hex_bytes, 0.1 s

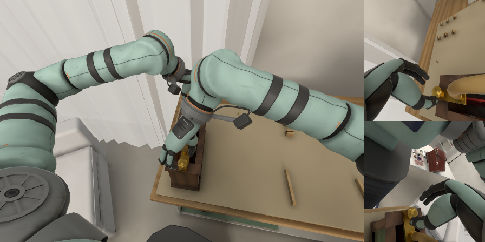R -23 346 182, 0 100 0, -83 0 -56, 36, tips 13 15 105, 20 64 105, 6 64 106. L 14 347 387, 0 100 0, -83 0 -56, 36, tips 12 -15 104, 20 -64 105, 5 -64 106. Base. Head 27 42. Camera 546, -5 76 65, 100 7 0

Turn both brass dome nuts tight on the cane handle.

7FE7FD8308008008008D68008008008008008008008008008018058318008008008D6800800800800800800800800800800800800800800
